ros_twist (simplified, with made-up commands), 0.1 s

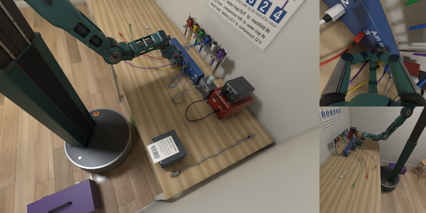R 555 360 813, 72 18 -67, 58 -67 45, 0, tips 0 -10 149, 1 0 144, -9 5 150. Base. Camera 441 -419 1432, 3 55 -84, 99 9 9

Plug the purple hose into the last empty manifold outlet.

twist: {linear: {x: 0.034, y: 0.013, z: 0.000}, angular: {x: 0.00, y: 0.00, z: 0.00}}
gripper: {position: 0.035}
thumb: {thumb_x: 0.000, thumb_y: 0.000, thumb_z: 0.000}
index: {index_x: 0.000, index_y: 0.000, index_z: 0.000}
middle: {middle_x: 0.000, middle_y: 0.000, middle_z: 0.000}
cmd_vel: {linear: {x: 0.000, y: 0.000}, angular: {z: 0.00}}
